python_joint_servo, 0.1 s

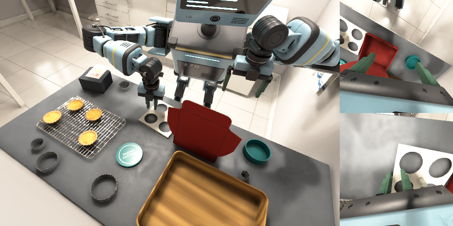R joints 142 46 -101 123 98 -84 72, 443 -181 30, 1 0 -100, -5 100 0, 24. L joints 157 38 -86 104 -61 105 -109, 453 164 230, 0 0 -100, 0 100 0, 110. Torso joints 246. Base. Camera 982 3 628, -65 -12 -75, -24 97 6
right.servo_j([2.475, 0.804, -1.758, 2.146, 1.719, -1.471, 1.264])
right.gripper.move(0.024)
left.servo_j([2.740, 0.662, -1.508, 1.822, -1.057, 1.826, -1.900])
left.gripper.move(0.110)
torso.move(0.246)
base.move(0.000, 0.000, 0.000)

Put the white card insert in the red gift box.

right.gripper.move(0.022)
